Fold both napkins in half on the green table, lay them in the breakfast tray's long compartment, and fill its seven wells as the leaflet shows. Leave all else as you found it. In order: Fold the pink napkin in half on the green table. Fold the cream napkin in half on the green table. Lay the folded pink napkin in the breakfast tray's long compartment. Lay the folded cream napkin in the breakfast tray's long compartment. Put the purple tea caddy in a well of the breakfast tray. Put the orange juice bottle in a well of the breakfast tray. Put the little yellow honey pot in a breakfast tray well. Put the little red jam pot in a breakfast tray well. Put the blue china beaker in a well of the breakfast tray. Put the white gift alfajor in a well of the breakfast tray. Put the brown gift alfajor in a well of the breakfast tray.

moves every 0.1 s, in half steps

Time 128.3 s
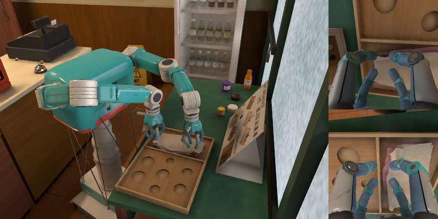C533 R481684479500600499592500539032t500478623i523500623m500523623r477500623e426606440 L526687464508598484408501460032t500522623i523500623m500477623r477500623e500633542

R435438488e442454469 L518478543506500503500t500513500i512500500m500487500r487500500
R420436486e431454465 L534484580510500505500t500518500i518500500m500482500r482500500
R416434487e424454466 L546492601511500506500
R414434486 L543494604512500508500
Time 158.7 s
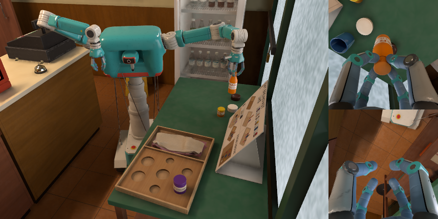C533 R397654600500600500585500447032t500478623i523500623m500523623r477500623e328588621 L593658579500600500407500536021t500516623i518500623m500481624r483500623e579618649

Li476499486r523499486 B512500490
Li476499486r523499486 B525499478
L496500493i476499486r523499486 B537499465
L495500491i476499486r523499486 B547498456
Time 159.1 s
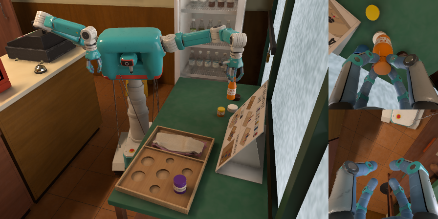C533 R393654593500600500582500443032t500478623i523500623m500523623r477500623e325588616 L587658562500600500409500541021t500516623i518500623m500481624r483500623e577618633

Li476499486r523499486 B555497447
R497498500 L497496497i476499486r523499486 B560495444
L497496497i476498486r523498487 B563494446
Li476498486r523498487 B562493451
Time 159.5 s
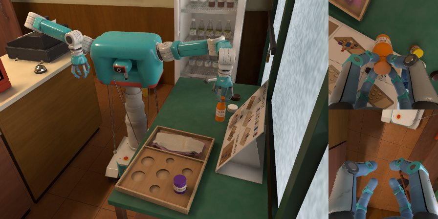C533 R376654574500600500569500428032t500478623i523500623m500523623r477500623e315588612 L559658505500600500419500558021t500516623i518500623m500481624r483500623e566618583

Li476498486r523498487 B559492461
Li476498486r523498487 B552491474
Li476498486r523498487 B542491487
R504496504 L507494507i476498486r523498487 B530490497
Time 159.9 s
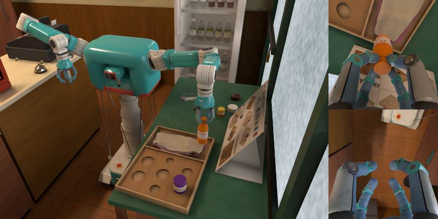C533 R362654562500600501559501419032t500478623i523500623m500523623r477500623e307588608 L534658468500600501428500569021t500516623i518500623m500481624r483500623e549618541

Li476498486r523498487 B517489508
Li476498486r523498487 B510488519
Li476498486r523498486 B516489518
Li476498486r523498487 B530489518
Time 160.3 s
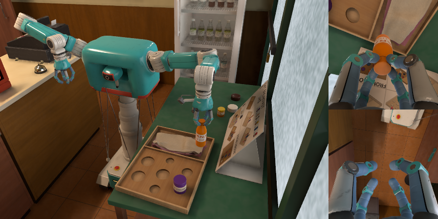C533 R361653559499600500559500419032t500478623i523500623m500523623r477500623e304588603 L533657465500600500428500569021t500516623i518500623m500481624r483500623e546618533

L492502491i476498486r523498487 B542491525
Li476498486r523498487 B546492530
Li476498486r523498487 B542493533
Li476498486r523498486 B531493533
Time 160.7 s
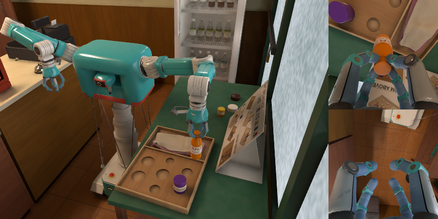C533 R353654538500600501559500419032t500478623i523500623m500523623r477500623e297588585 L526658446500600500427500568021t500516623i518500623m500481624r483500623e540618518

R503496506 Li476498486r523498486 B515494530
Li476498486r523498487
Li476498486r523498487
L494496500i476498486r523498487
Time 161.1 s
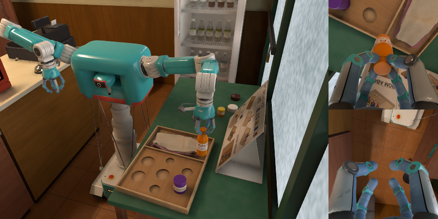C533 R355654534500600500563500423032t500478623i523500623m500523623r477500623e296588576 L533657451500600500424500565021t500516623i518500623m500481624r483500623e542618521

Li476498486r523498487
Li476498486r523498487
Lt500484492i476498486r523498487
Li476498486r523498487
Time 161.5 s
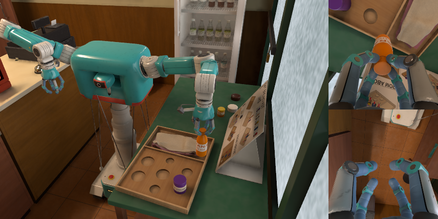C533 R355654534500600500563500422032t500478623i523500623m500523623r477500623e296588575 L532658450500600500424500565021t500516623i518500623m500481623r483500623e542618521

Li476498486r523498487
Li476498486m500527483r523498486
L499496501i476498486r523498486 B500500500
L492500497t500484491i476498486r523498486
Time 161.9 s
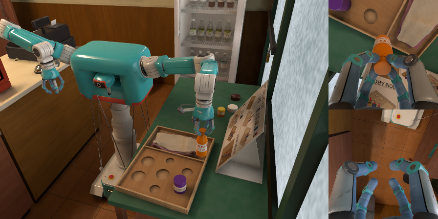C533 R355654534500600500563500423032t500478623i523500623m500523623r477500623e296588575 L532658450500600500424500565021t500516623i518500623m500481623r483500623e542618521

L482508486i476498486m500526484r523498486
L466520471i476498486r523498486
L451528461i476498486r523498486
L444534456i476498486r523498486
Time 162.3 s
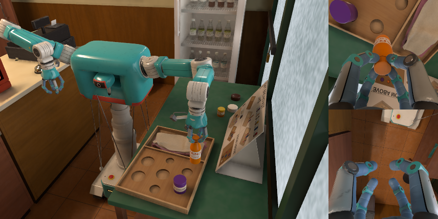C533 R355654533500600500563500423032t500478623i523500623m500523623r477500623e296588575 L524663443500600500424500565021t500516623i518500623m500481623r483500623e538620515

L448536461i476498486r523498486
L467532476i476498486r523498486
L488524492i476498486r523498486
L499512501i476498486r523498486
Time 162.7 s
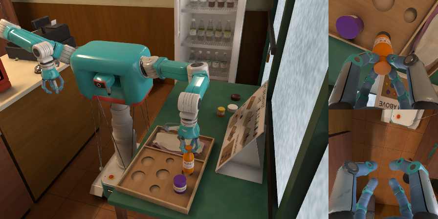C533 R355654533500600500563500423032t500478623i523500623m500523623r477500623e296588575 L518670438500600500424500565021t500516623i518500623m500481623r483500623e533623509

Li476498486r523498486
Li476498486r523498486
Li476498486r523498486
Li476498486r523498486
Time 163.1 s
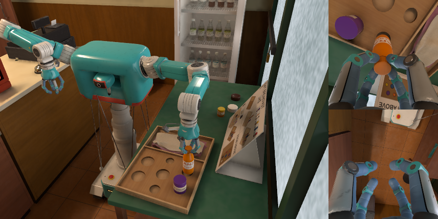C533 R355654533500600500563500422032t500478623i523500623m500523623r477500623e296588575 L518671438500600500424500565021t500516623i518500623m500481623r483500623e534624509

L497498503i476498486r523498486
L494500503i476498486r523498486
L494502503i476498486r523498486
L497504503i476498486r523498486
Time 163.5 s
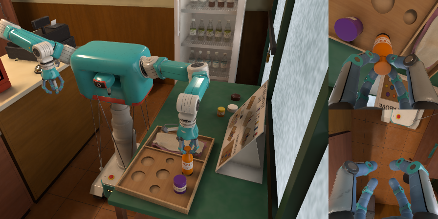C533 R355654533500600500563500423032t500478623i523500623m500523623r477500623e296588575 L517671438500600500424500565021t500516623i518500623m500481623r483500623e534624509

L500506503i476498486r523498486
L501506501i476498486r523498486
L501506501i476498486r523498486
L500506503i476498486r523498486
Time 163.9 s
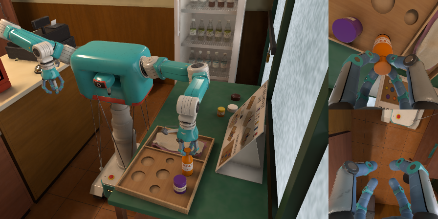C533 R355654533500600500563500423032t500478623i523500623m500523623r477500623e296588575 L517674438500600500424500565021t500516623i518500623m500481623r483500623e534625509

L500506503i476498486r523498486
L501506501i476498485r523498486
L500506500i476498485r523498486
L499506501i476498486r523498486
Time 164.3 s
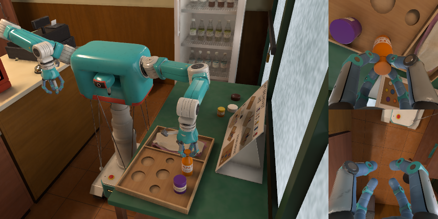C533 R355654533500600500563500423032t500478623i523500623m500523623r477500623e296588575 L517676438500600500424500565021t500516623i517500623m500481623r483500623e534625509

L500506503i477498486r523498486
L501496501i477498486r523498486
Li477498486r523498486
Li477498486r523498486
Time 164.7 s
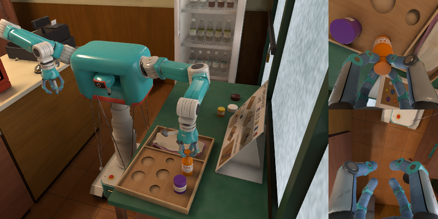C533 R355654533500600500563500423032t500478623i523500623m500523623r477500623e296588575 L517676438500600500424500565021t500516623i517500623m500481623r483500623e534625509

Li477498486r523498486
Li477498486r523498486
Li477498486r523498486
Lt500487494i481498490m500522488r519498490
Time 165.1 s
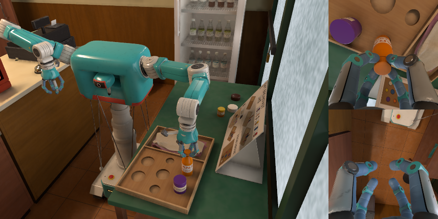C533 R355654533500600500563500423032t500478623i523500623m500523623r477500623e296588575 L517676438500600500424500565021t500516623i517500623m500481623r483500623e534625509

L500498503t500495498i492499497m500509497r508499497
Lt500501500i501500500m500499500r499500500
Lt500502500i502500500m500498500r498500500
Lt500503500i503500500m500497500r497500500
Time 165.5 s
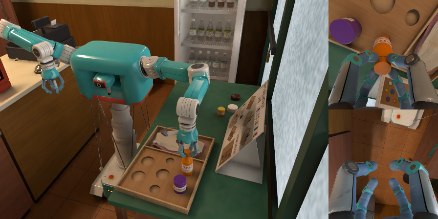C533 R355654533500600500563500423032t500478623i523500623m500523623r477500623e296588575 L516675438500600500424500565026t500518624i520500623m500479624r480500623e534625509

Lt500503500i503500500
Lr498500500
Li500500499
hold
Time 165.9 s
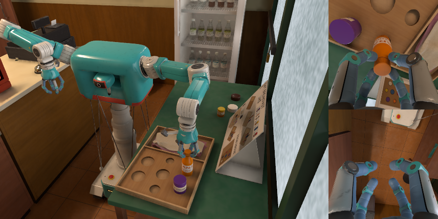C533 R355654533500600500563500423032t500478623i523500623m500523623r477500623e296588575 L516676439500600500424500565030t500521624i521500623m500477624r478500623e534625509

hold
Lt500503499i502500500m500498499r498500499
L501492501t500505500i504500501m500496500r497500500
L501488501t500504500i504500501m500497500r497500500
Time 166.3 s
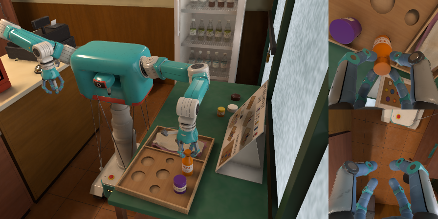C533 R355654533500600500563500423032t500478623i523500623m500523623r477500623e296588575 L517675439500600500424500565036t500524623i523500623m500475623r476500623e534625509

L500482500m500499500
L500474500t500503500i504500500m500498500r497500500
L501460504t500511500i511500500m500490500r489500500
L502450509t500511500i512500500m500489500r488500500
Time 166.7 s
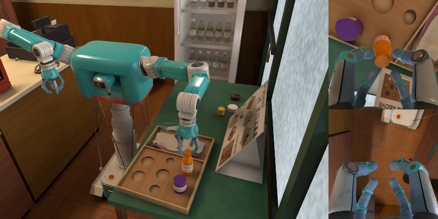C533 R355654533500600500563500423032t500478623i523500623m500523623r477500623e296588575 L516670439500600500424500565044t500529623i528500623m500472624r472500623e534624509

L503460516i509500500
L505478520
L503492516
hold
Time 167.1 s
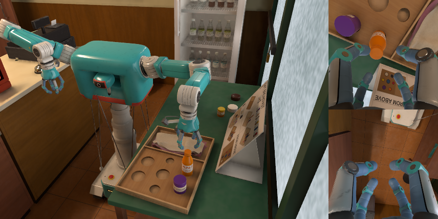C533 R355654534500600500563500423032t500478623i523500623m500523623r477500623e296588575 L517665442500600500424500565060t500537623i537500623m500463624r463500623e536622511

hold
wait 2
L501496501
B496500507
B490500519
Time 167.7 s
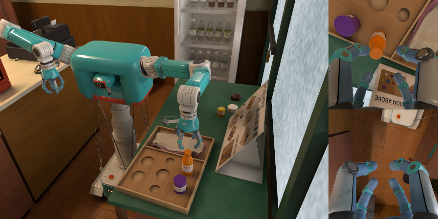C533 R355654533500600501564500423032t500478623i523500623m500523623r477500623e296588575 L518665442500600501423500564060t500537623i537500623m500463624r463500623e536622513

L504496507499498501500 B483500534
B476500548
R503496503 L504496504 B470501560
R503498500 B466502570
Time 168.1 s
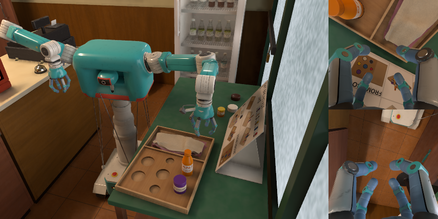C533 R364654537500600500572500431032t500478623i523500623m500523623r477500623e301588571 L537665466500600500416500554060t500537623i537500623m500463624r463500623e547621537

L501498501 B464503580
B464504589
R500498500 B465505592
L501498501 B468506591
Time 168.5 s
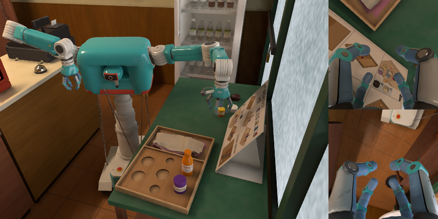C533 R378654544500600500583500444032t500478623i523500623m500523623r477500623e310588566 L560665503500600500408500539060t500537623i537500623m500463624r463500623e557621575

B472508585
B479509574
L497498497 B486511559
L499500496 B494512543
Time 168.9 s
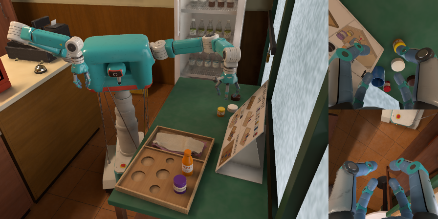C533 R389654548500600500590500457032t500478623i523500623m500523623r477500623e318588561 L575665535500600500403500526060t500537623i537500623m500463624r463500623e562621605

R499498499 L499498496
L500498497
R497498500 L496498496
hold
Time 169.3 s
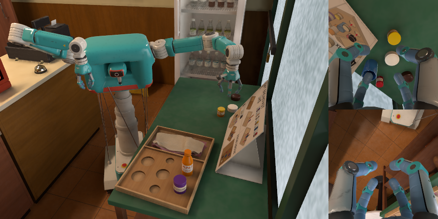C533 R392654547500600500592500461032t500478623i523500623m500523623r477500623e321588557 L579665541500600500402500521060t500537623i537500623m500463624r463500623e562622612

hold
L500498500
hold
hold
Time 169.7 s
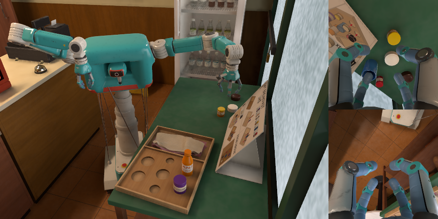C533 R392654547500600500592500461032t500478623i523500623m500523623r477500623e321588557 L578665542500600500402500521060t500537623i537500623m500463624r463500623e562622612

hold
L497508506 B500500500
L497522511
L495544524
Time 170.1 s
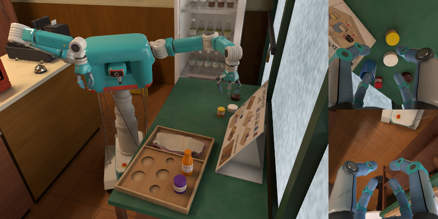C533 R392654548500600500592500461032t500478623i523500623m500523623r477500623e321588557 L578667544500600500402500521060t500537623i537500623m500463624r463500623e563622614

L490564528500502500500
L487576528
L489570529
L490552525
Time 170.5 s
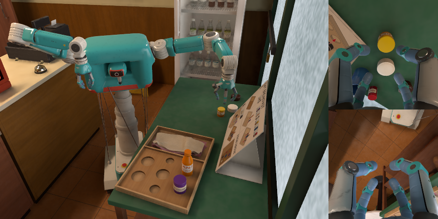C533 R392654547500600500592500461032t500478623i523500623m500523623r477500623e321588557 L576683549500600500402500522060t500537623i537500623m500463624r463500623e565624621

L495530515
R499498501 L498512507
hold
hold
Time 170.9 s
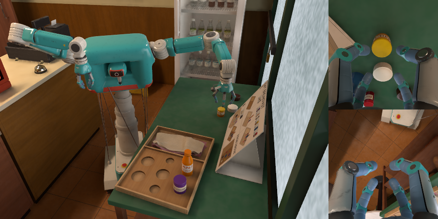C533 R392654547500600500592500461032t500478623i523500623m500523623r477500623e321588557 L575687550500600500402500522060t500537623i537500623m500463624r463500623e565625622

hold
hold
hold
L500498500
